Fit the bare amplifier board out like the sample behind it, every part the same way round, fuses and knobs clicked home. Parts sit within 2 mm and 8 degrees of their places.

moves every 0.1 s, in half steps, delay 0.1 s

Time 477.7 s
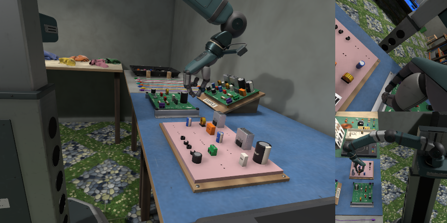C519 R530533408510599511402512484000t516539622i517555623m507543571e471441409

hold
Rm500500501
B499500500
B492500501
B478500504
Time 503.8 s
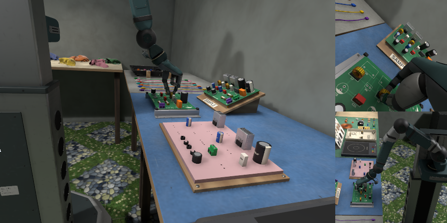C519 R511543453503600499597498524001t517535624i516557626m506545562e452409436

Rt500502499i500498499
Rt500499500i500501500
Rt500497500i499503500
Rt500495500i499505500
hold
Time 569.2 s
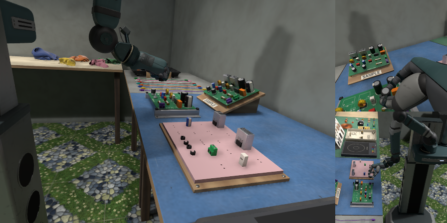C519 R499524428524561576595501469006t515531624i515560626m507544566e461406393

R500500500 B549500501
B538500501
B523500500
hold
hold
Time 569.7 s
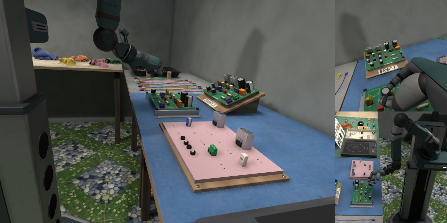C519 R494524448524561576595501469006t515531624i515560626m507544566e455406416

hold
hold
hold
hold
hold
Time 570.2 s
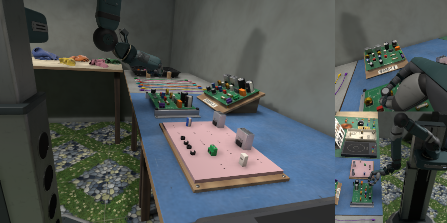C519 R494524448524561576595501469006t515531624i515560626m507544566e455406416

R500504500498500501500
R501508502496498501500
R503516501492496501500
R503526501488494502500
R502540499486494502500
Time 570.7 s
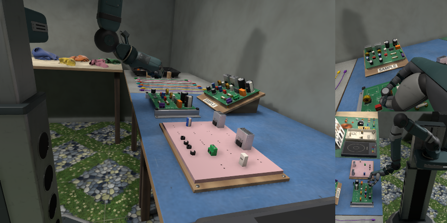C519 R494527448522564574596500471006t515531624i515560626m507544566e456407416

R500552500488494502500
R500554500492496502500
R500546500
R500532500
R502520499
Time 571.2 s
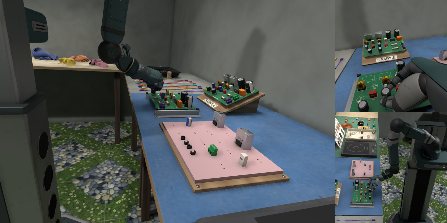C519 R494540448518569570597500474006t515531624i515560626m507544566e461418419

R500510500
R499506498
hold
hold
hold
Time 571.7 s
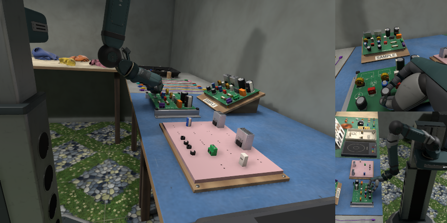C519 R494541448519569570597500474006t515531624i515560626m507544566e462419419

hold
R500500500
R500502500
R500504500
R500504500
R500504500
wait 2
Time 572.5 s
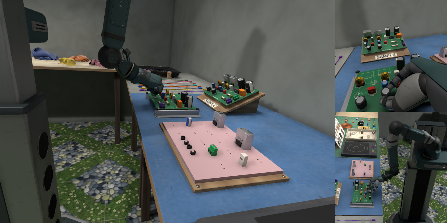C519 R494542448519569570597500474006t515531624i515560626m507544566e462420420

hold
R500502500t502511497i502489497
R500504500t502514496i503486495m500500499
R500506500i502486495m500501498
R499506498t501515496
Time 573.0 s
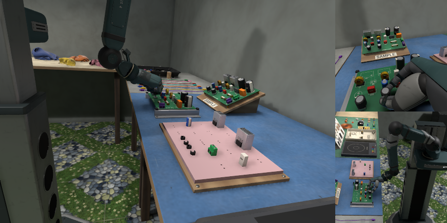C519 R494543448519569570597500474006t516531624i516560626m507544566e462421420

R499506498m500501498
R500506500t501511497i502490497
Rt500503499i500496499m500499500
Rt500499500i500501500m500499501
Rt500497500i500503500
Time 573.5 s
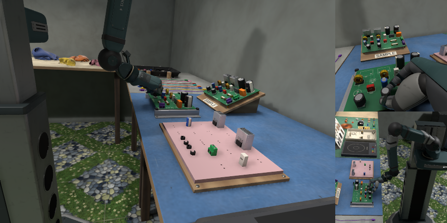C519 R494544448519569570597500474007t515531624i515560626m507545563e463422420

Rt500495500i500505500
Rt500495500i500506500m500501503
Rt500498500m499500504
hold
R500498500m500498505
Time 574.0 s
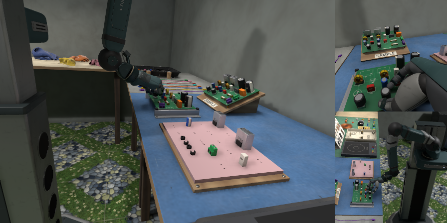C519 R494544448519569570597500474015t515526625i516567626m507545566e463422420

R500488500m500498505
R500476500498500501500m500500505
R500472500494496500500m500500502
R501474502487490498500m500501502
R501484504478484497500
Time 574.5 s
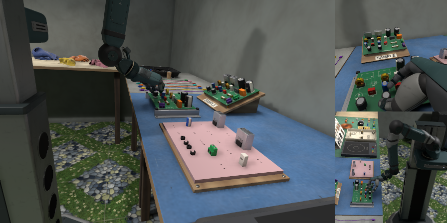C519 R494540448517572568597499476014t515526625i516568626m506543573e460416418

R499492504473480496500
R499496504472478497500
R502498506472478497500
R502498506472478499500
R502498506472478499500
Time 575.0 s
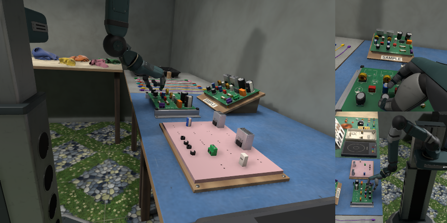C519 R494539448510584553599493493014t515526625i516568626m506544574e457410417

R502498506473476496500
R502496506473476496500
R499498504474476498500
R499498504474474498500
R500498506474474498500
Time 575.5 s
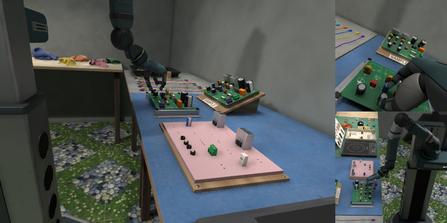C519 R494538448503595532598491516014t515526625i516568626m506544574e454405417

R502498506476474497500
R500498506476474497500
R500500506477474499500
R499500504479476499500
R499500504483478499500
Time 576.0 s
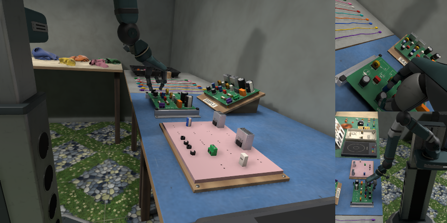C519 R494538449500599510591496541014t515526625i516568626m506544574e451402417

R501498504487484500500
R501498502492490501500
hold
hold
hold
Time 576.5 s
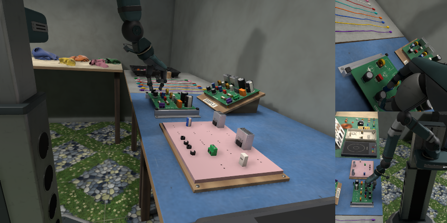C519 R494538449500600500585501553014t515526625i516568626m506544574e450401417

Rt500506500i500494500
hold
Ri500494500
Rt500505500i501494500
Rt500505500i501494500
Rt500505500i501494500
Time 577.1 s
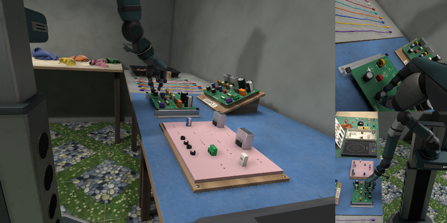C519 R494538449500600500585500553005t515532625i516561626m506544574e450401417

Rt499505500i500494500
Rt499505500i500494500
Rt500505500i500495499
Rt500503500
R500504500t501506498i501494498m500500499
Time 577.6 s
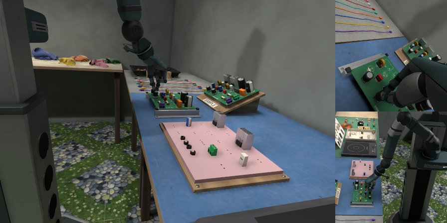C519 R494538449499600500585500553000t515539625i517551625m506544574e450401417

R500510500t500504499i500499500
R500514500
R501512502
R498512501t501508498i501497499
R500516500t501511497i501494498m500500499
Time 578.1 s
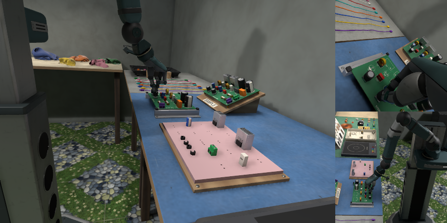C519 R494540449500600500585500553000t515539625i517550625m506544573e451403418

R500520500t501509498i501495499m500500497
R500524500t501504499i499500500m500500498
R497526499t501506498i500499500m500499500
R497530499t502516494i502491496m500500499
R497532499t502512496i501495498m500500497
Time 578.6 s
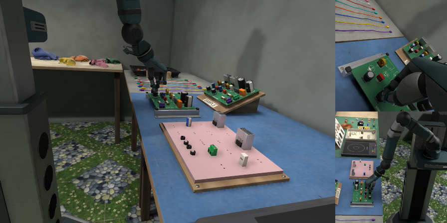C519 R495540449501600501585499552000t514538625i517548625m506543571e452404418

Rt502518494i502489496m500500497
Ri502487495m500500497
hold
Rt502518494m500500497
R497528499
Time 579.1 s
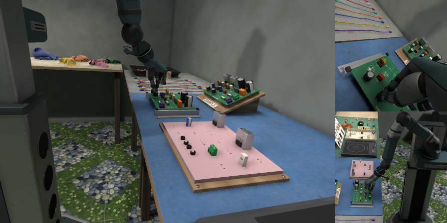C519 R495540449500600501585499552000t514539625i517547624m507544567e452404418

R497522499m500500497
R497508499
R496490499t501504499i499503501m500501501
R497472499m500500505
R497458499m500500507
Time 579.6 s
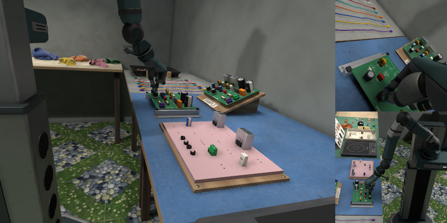C519 R494539449499600500585501553000t513539625i517549625m507544565e450401417

R499460498t503516495i502488495m500500504
R501472502t503517494i503486494m500500498
R501486502m500500497
R500494500i502487495m500500497
Rm500500497
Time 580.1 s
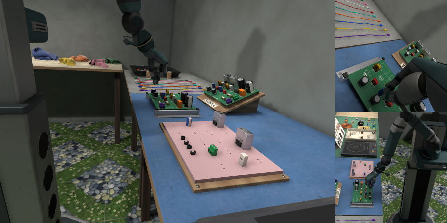C519 R494531449499600500585500553000t514542624i520550625m507544567e446396415

Rt502507498i499494498m500500497
Rt502504499i500496499
Rt501503499i500497499m500500501
Rm500500503
Rt501503498i500499499m500500504
